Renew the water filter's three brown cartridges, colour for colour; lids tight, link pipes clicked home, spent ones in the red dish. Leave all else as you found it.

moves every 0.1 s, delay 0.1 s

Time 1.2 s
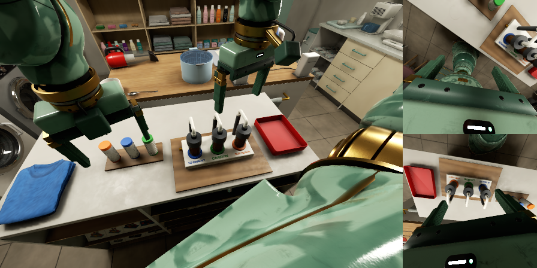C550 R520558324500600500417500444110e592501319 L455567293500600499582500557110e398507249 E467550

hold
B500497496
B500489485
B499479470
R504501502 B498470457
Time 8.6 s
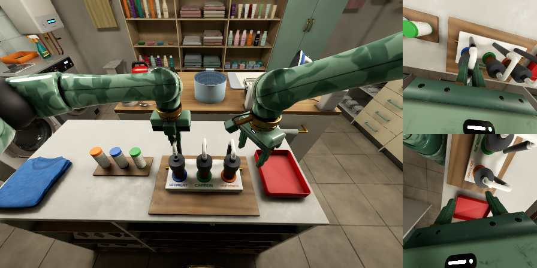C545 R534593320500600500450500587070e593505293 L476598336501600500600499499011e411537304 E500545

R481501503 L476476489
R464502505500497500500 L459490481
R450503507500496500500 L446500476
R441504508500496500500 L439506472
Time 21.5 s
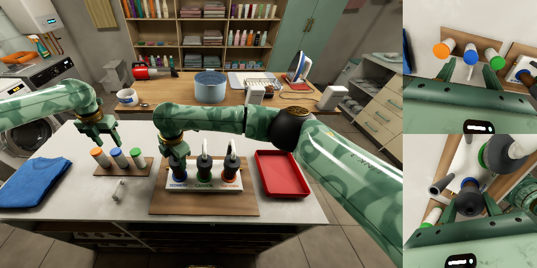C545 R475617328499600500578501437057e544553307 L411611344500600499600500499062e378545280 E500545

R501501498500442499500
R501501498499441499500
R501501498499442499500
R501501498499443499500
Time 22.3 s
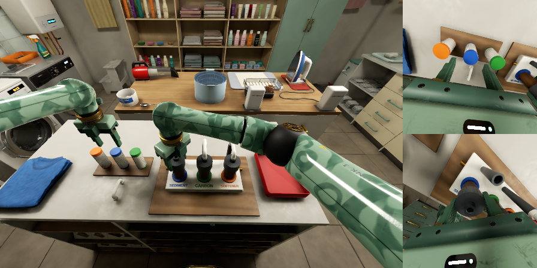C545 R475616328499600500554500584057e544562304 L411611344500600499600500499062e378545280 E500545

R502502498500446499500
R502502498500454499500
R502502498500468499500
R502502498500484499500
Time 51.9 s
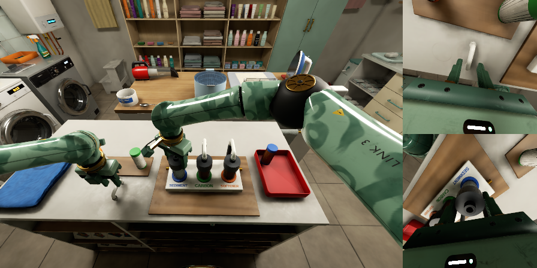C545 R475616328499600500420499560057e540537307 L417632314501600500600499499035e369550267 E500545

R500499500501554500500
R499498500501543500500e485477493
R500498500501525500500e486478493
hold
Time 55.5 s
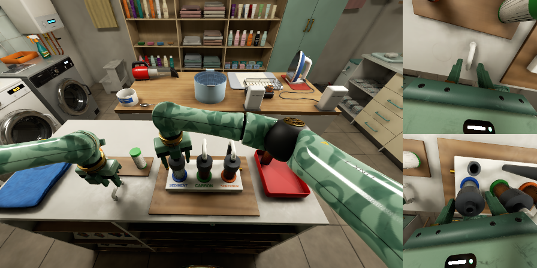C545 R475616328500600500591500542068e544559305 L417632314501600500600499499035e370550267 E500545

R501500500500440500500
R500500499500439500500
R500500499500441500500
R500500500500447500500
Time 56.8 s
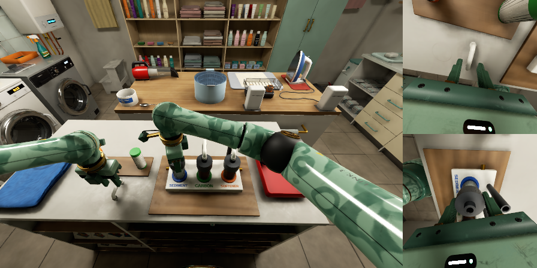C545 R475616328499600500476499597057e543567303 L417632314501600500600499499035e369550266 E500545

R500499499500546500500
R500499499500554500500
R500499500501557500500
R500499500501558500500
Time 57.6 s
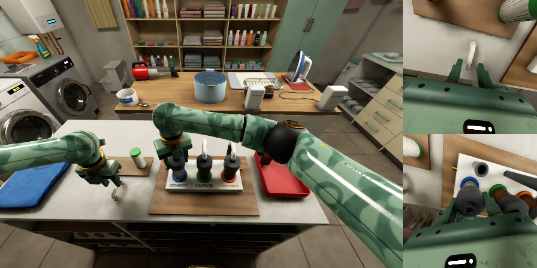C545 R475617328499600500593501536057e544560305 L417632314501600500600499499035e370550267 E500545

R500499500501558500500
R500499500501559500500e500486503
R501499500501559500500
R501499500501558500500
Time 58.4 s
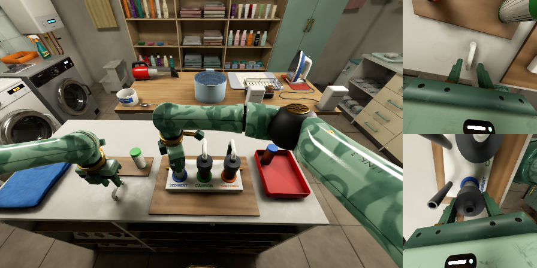C545 R475617328499600500524500403057e544551307 L417632314501600500600499499035e370550267 E500545

R501498500501558500500e495483502
R501498500501559500500
R501498500501558500500
R501498500501558500500
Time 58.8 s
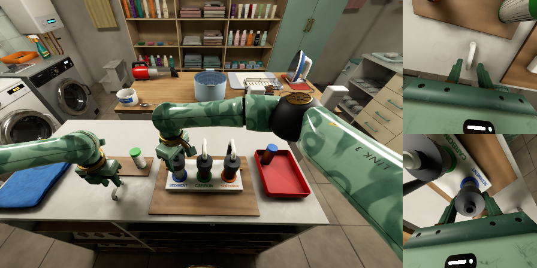C545 R475617328499600500442499418057e543545307 L417632314501600500600499499035e370550266 E500545

R501498500501558500500
R500498500501559500500
R500498500500559500500
R500498500500558500500e493481497
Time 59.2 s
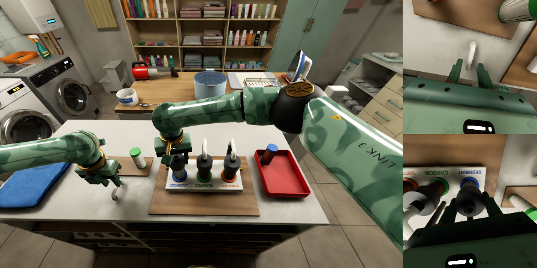C545 R475617328499600500401499489057e541540307 L417632314501600500600499499035e370550266 E500545

R500498500501558500500
R500498500500559500500
R500497500500558500500
R500497500501557500500
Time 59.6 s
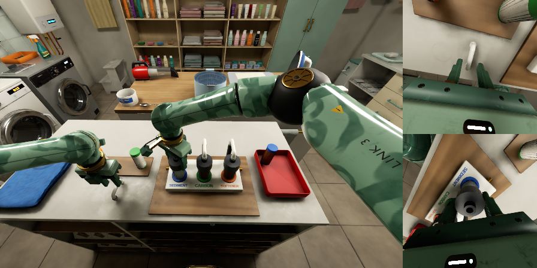C545 R475617328499600500426500567057e538533306 L417632314501600500600499499035e369550267 E500545

R499497500500551500500e485478492
R499497500500541500500e474468484
R499497500501524500500e476475486
R499496501
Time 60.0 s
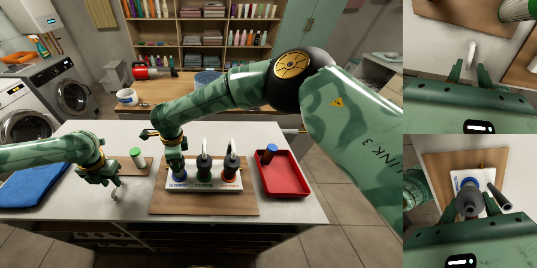C545 R475617328499600500490500599057e531524302 L417632314501600500600499499035e369550266 E500545

hold
hold
R499496501501499500511
hold
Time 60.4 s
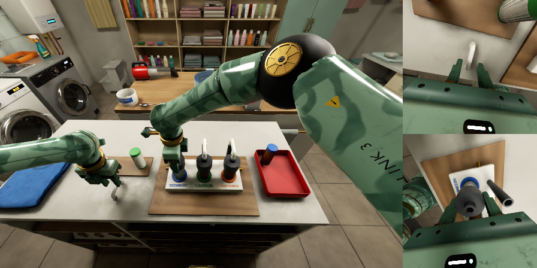C545 R475618328500600500498500600057e529522301 L417632314501600500600499499035e369550266 E500545

hold
hold
R501500499500497500500 L501500500
R501501499500483500500e510510507 L501505500
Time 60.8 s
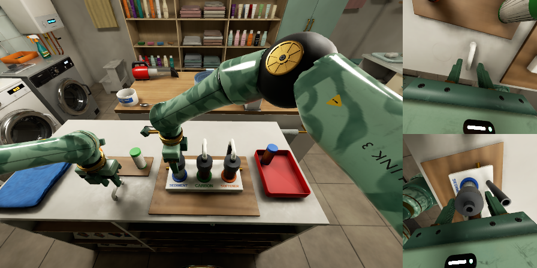C545 R475617328499600501497499600068e529521301 L417632314501600500600499499035e369550266 E500545

R501501498500467499500e521523513 L501512500e501502502
R501501500500452499500 L501520501e504508505
R501500501500443500500 L500525501
R500500500500440500500 L500523500
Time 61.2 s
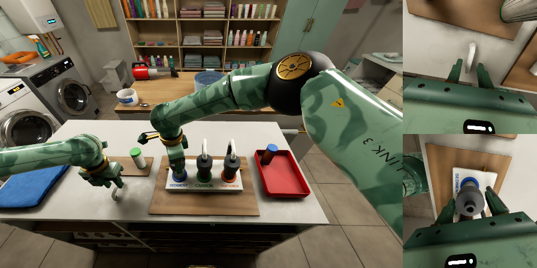C545 R475617328500600501456499590068e535528304 L417637314501600500600499499035e370552268 E500545

R500500499500439499500 L500516499
R500500499500439499500 L500508499
R500500499500438499500 L501503499500500500465
R501500500500439500500
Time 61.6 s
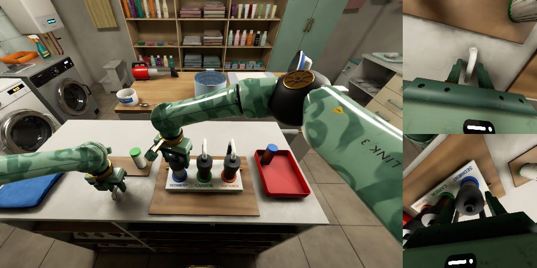C545 R475617328500600501402500522068e539536307 L417644314501600500600499499035e372555269 E500545

R500500499499440500500 L500499500
R500500499500439499500
R500500499500439499500
R500500499500439499500
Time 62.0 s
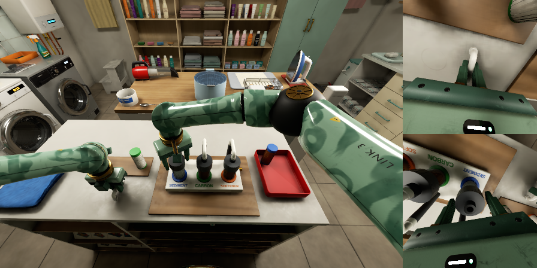C545 R475617328499600500421500438068e542543307 L417645314501600500600499499011e372555269 E500545

R500500500500438500500
R500500500500438500500
R501500499500439500500
R501500499500440499500
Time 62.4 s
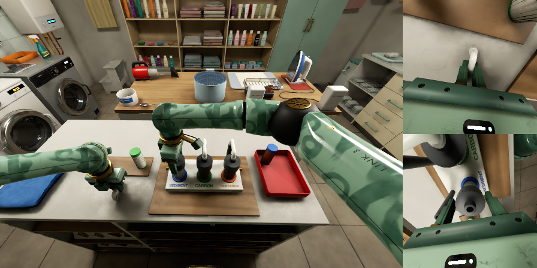C545 R475617328499600500500500400068e544549307 L417645314501600500600499499011e372555269 E500545

R500500499500439499500e500509498 L500498500
R499500499500439500500 L500492500
R500500500500439500500 L500484500
R501500500500438500500 L500469499
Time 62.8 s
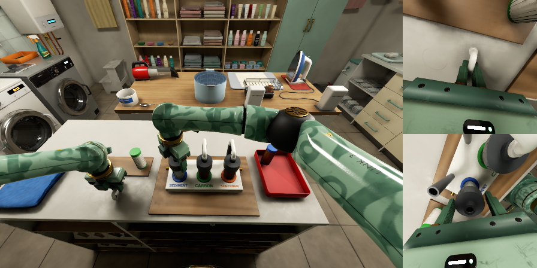C545 R475617328500600500577500436068e544554306 L417644314501600500600499499011e372555269 E500545

R500500499500438500500 L500455499
R500499499500439500500 L500447499
R500499499500439500500 L499444498
R500500499500439500500 L498443498
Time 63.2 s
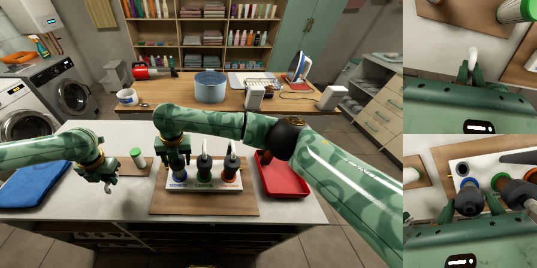C545 R475617328499600500598501521068e544559305 L417627314501600500600499499011e369548266 E500545

R500500500500439499500 L497443498
R500500499500439499500 L497445498
R500500500500440500500 L498449498
R500500499500447500500 L499462498
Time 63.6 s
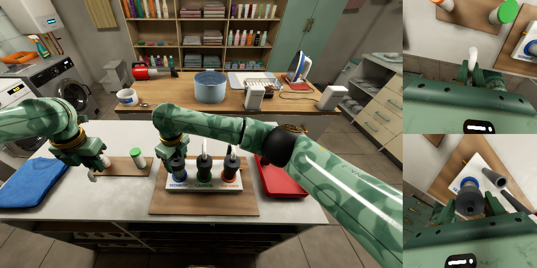C545 R475617328500600500546500589068e543563304 L416604314501600500600499500011e366540261 E500545

R500500500500457500500 L499476499
R500500500500474500500 L499488499
R500500500500491500460
R500499499500499500460
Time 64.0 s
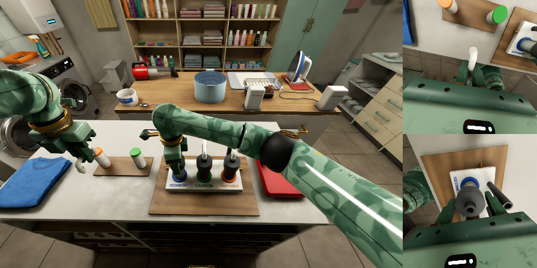C545 R475617328500600501485499599068e543566303 L416592313501600500600499499011e366537260 E500545

R501499499500500500460
R501499499500500500490
R501499499500503500490 L501499499
R501499499500516500490
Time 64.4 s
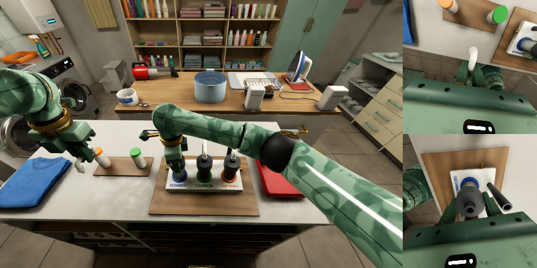C545 R475617328500600501484499599057e543566303 L416592313501600499600499499011e366537260 E500545

R501499499500532500500
R501499499500546500500
R501499499500555500500
R501499499501558501500
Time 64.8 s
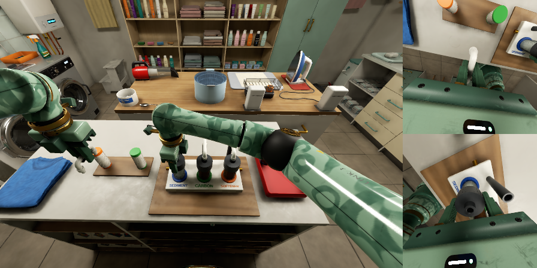C545 R475617328500600500524500597057e544565303 L416592313501600499600499499011e366537260 E500545

R501499499501559501500
R501499499501559500500
R501499499501559500500
R501499499501559500500e500486504
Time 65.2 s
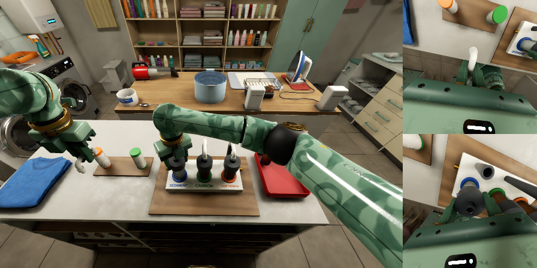C545 R475617328499600500588501547057e544561305 L416592313501600499600499499011e366537260 E500545

R501499500501559500500
R500499500501559500500
R500499500501559500500
R500499500501559500500
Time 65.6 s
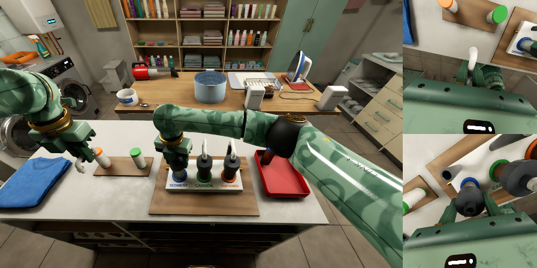C545 R475618328499600500593501464057e544557306 L416592313501600499600499499011e366537261 E500545

R500499500501558500500
R500499500501558500500
R500499500501558500500
R500499500501559500500e498484502
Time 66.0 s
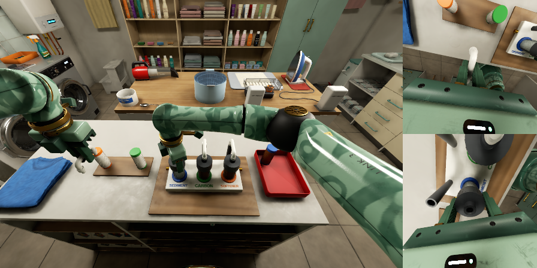C545 R475618328500600500535500406056e544552307 L416592313501600499600499499011e366537261 E500545

R500499500501559500500
R500499500501558500500
R500498500501558500500
R500498501501559500500
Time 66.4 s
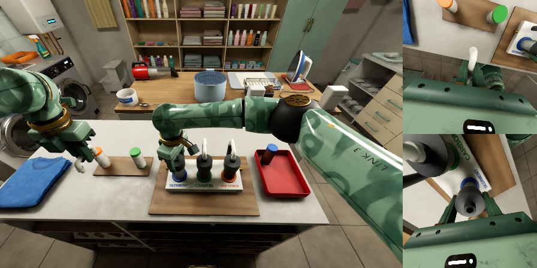C545 R475617328500600499453499412056e543546307 L416592313501600499600499499011e366537260 E500545

R500498501501559500500
R500498501501558500500
R500498501501558500500e495481498
R500498501501558500500
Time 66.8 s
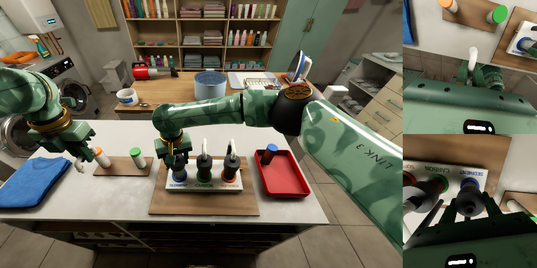C545 R475618328499600499403499478056e541541307 L416592313501600499600499499011e366537261 E500545

R500498501501559500500
R500498501501558500500
R500498501501558500500
R500498501501558500500
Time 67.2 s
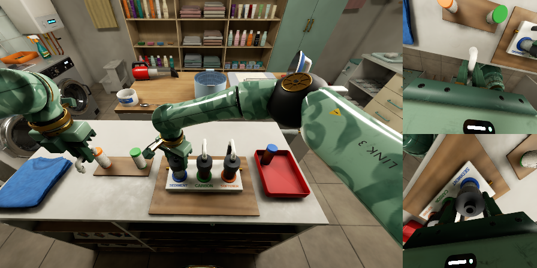C545 R475618328499600500419500558056e538535306 L416592313501600499600499499011e366537261 E500545

R500497501501557500500e486480494
R500497499500550500500e473466485 Le500500500
R499497500500541500500e463461477
R500497501501527500500e471474481 Le501499500
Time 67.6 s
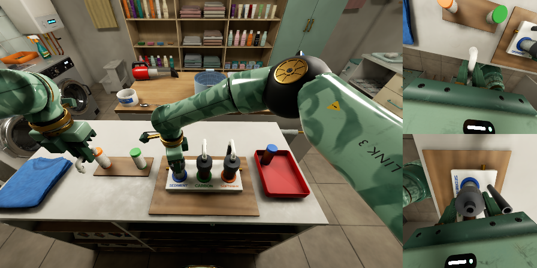C545 R475619328499600500483500599057e532527303 L416592313501600499600499499011e366537261 E500545

R500497501
hold
hold
R501497501501502500511
